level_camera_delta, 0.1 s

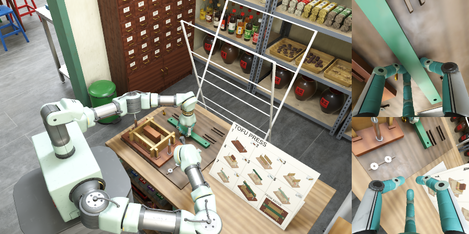R 85 1099 848, 18 83 52, 97 -7 -23, 29, tips 0 -22 146, 19 11 147, -19 11 147. L 67 1214 1136, 0 100 0, 70 0 72, 24, tips 0 31 146, 6 -13 141, -6 -13 140. Base. Camera 1243, 0 69 72, 100 -1 0

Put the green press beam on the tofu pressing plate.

R500500500500500500499i500500499m500500500 L500482500500500500485t500472488i490517490m510518490 B500500500
